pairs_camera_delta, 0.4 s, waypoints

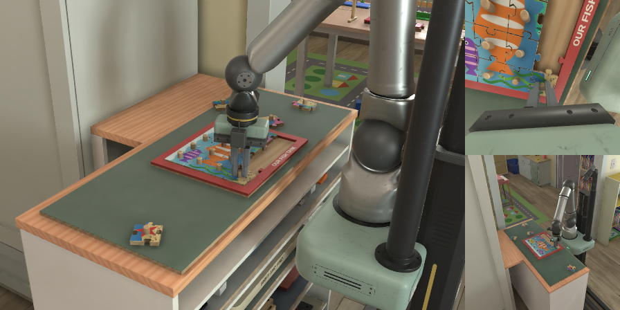R 17 33 1238, -3 88 47, 98 12 -16, 11. Base. Camera 643, 3 -89 -46

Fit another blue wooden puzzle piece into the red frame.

grip=+19 | base forward=+0 left=+0 turn_left=+0.0
